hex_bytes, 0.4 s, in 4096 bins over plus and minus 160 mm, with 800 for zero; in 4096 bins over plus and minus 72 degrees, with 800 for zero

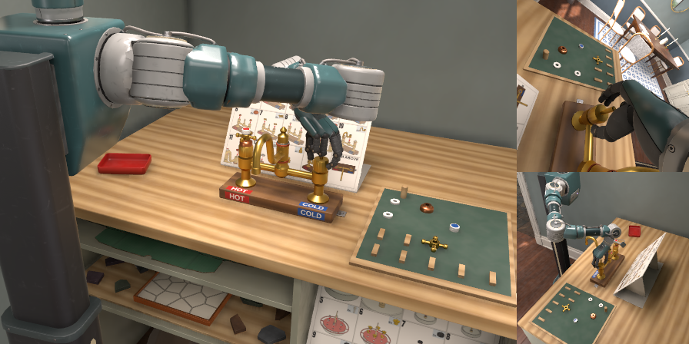R 163 509 1095, 0 100 -1, 71 0 -71, 48, tips 15 15 125, 24 78 125, 7 78 125, -10 40 66, -22 39 59. Base. Camera 1512, 1 45 89, 100 -2 0

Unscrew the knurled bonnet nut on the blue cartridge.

8007FC7FF8008008009D37FE8558008007BF8008007C2801800800800800800800800800800
